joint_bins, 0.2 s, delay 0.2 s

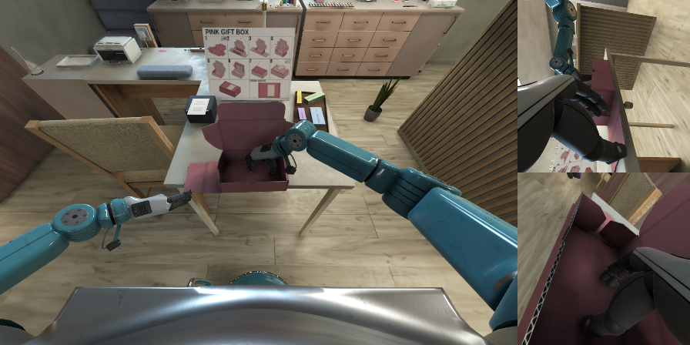R joints 60 21 -67 81 66 -55 -21, 516 -9 797, 1 0 -100, 34 94 1, 61, tips 16 11 124, 21 87 125, 4 87 125. L joints -18 64 -8 117 124 -23 -126, 393 260 818, 67 -20 -71, -2 96 -29, 57, tips 15 -11 125, 21 -83 125, 4 -83 126. Torso joints 279. Base. Head 0 56. Camera 149 0 1322, 56 0 -83, 0 -100 0

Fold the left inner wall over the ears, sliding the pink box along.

128 128 128 128 128 128 128 173 128 128 128 128 128 128 128 128 128 143 108 122 104 131 119 99 153 128 128 128 128 128 128 128 128 128 129 128 128 128 128 128
